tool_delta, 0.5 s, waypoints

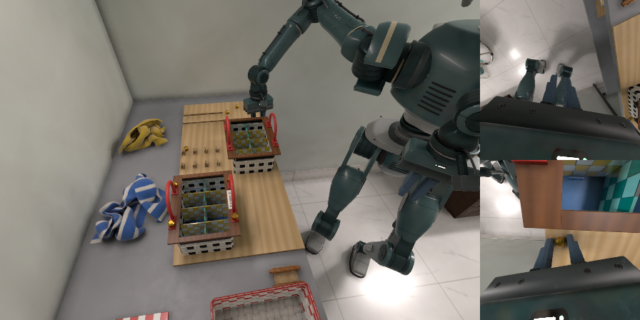R 77 588 778, 5 99 -9, -92 1 -38, 28. L 375 410 301, 0 100 0, -86 0 52, 14. Base. Camera 614, 0 72 70, 100 0 0

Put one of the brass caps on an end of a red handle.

R500500503499499500472 L500500500 B500500500
